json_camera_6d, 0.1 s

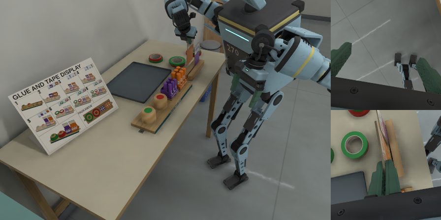R 136 -394 1387, 28 31 91, 89 27 -36, 2. L 291 -54 910, -15 82 55, -35 -57 74, 110. Base. Camera 833, -3 -77 -64
{"right": {"position": [0.136, -0.394, 1.387], "rotation": [0.356, -0.913, 0.200, 0.892, 0.269, -0.363], "gripper": 0.002}, "left": {"position": [0.291, -0.054, 0.910], "rotation": [-0.923, 0.082, -0.375, -0.353, -0.566, 0.745], "gripper": 0.110}, "base": [0.000, 0.000, 0.000]}

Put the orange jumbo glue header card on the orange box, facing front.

{"right": {"position": [0.104, -0.403, 1.354], "rotation": [0.362, -0.909, 0.208, 0.892, 0.273, -0.359], "gripper": 0.005}, "left": {"position": [0.291, -0.054, 0.910], "rotation": [-0.923, 0.083, -0.375, -0.353, -0.566, 0.745], "gripper": 0.110}, "base": [0.000, 0.000, 0.000]}
